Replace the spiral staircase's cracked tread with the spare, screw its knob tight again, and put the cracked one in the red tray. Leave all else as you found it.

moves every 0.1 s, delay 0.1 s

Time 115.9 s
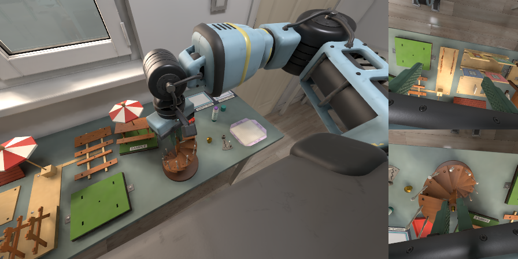C551 R486589308500600501430500428014e559528328 L389561233500600500410500456110e380507157 E474551

hold
hold
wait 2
R500500500
hold
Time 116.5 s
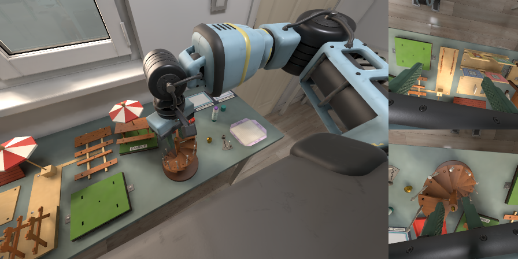C551 R486589308500600501430500428034e559528328 L389561233500600500410500456110e380507157 E474551

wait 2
R500494500500500500504
R500486500
R500474500e501485498
R501467500e502481496
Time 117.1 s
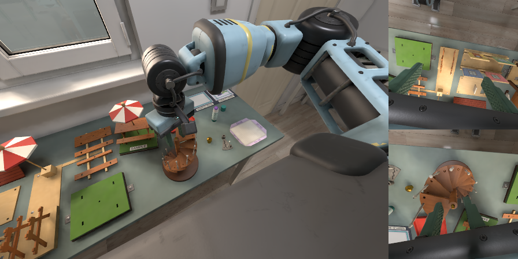C551 R486586308500600501430500428038e560527327 L389561233500600500410500456110e380507156 E474551

R500469501e502482496
R503479502
R511485509
R521489518500499500500
